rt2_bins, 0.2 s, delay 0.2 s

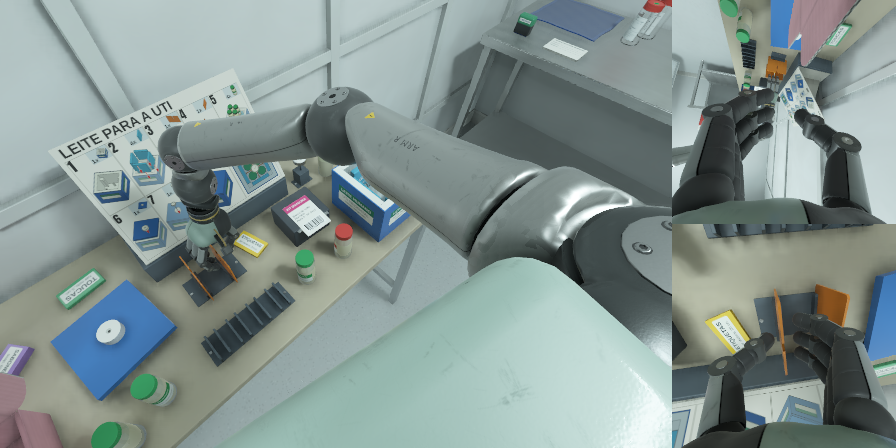R 593 -4 97, -2 12 -99, -19 97 12, 21, tips 0 -21 145, 23 19 146, 0 18 146, -23 19 147. L 442 461 411, 30 -64 -70, 91 42 0, 24, tips 0 21 145, 23 -20 146, 0 -20 146, -23 -20 146. Base. Camera 116 -34 786, 48 -30 -82, -53 -85 0

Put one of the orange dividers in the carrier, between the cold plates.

0 128 128 128 128 128 128 216 128 130 128 128 127 128 128 127 128 128 126 128 128 128 128 128 128 128 206 128 128 128 128 128 128 128 128 128 128 128 128 128 128 128
